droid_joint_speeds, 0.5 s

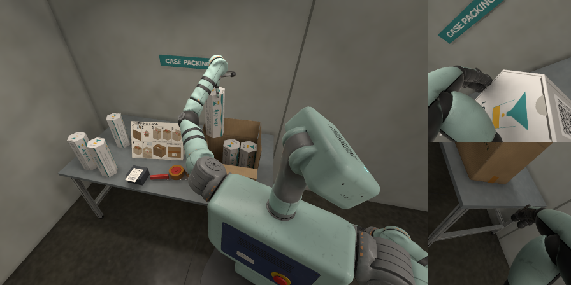R joints -5 77 -26 128 79 -46 1, 289 -278 305, -1 0 -100, 64 77 0, 81, tips 13 -31 89, 18 110 90, 4 111 91. L joints 69 65 -21 67 84 -128 91, 550 513 672, 3 0 -100, -65 -76 -2, 81, tips 13 16 100, 18 -95 100, 4 -95 103. Torso joints 449. Base. Camera -323 3 1157, 66 39 -64, 51 -86 0

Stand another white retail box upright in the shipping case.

[0.00, 0.00, 0.00, 0.00, 0.00, 0.00, 0.00, 0.00, 0.000, 0.000, 0.000, 0.000, 0.000, 0.000, 0.000, 0.000, 0.000, -0.55, 0.04, 0.04, 0.27, -0.21, 0.48, -0.03, 0.00, 0.000, 0.000, 0.000, 0.000, 0.000, 0.000, -0.001, 0.002, 0.000, 0.000, 0.000, 0.000, 0.000]
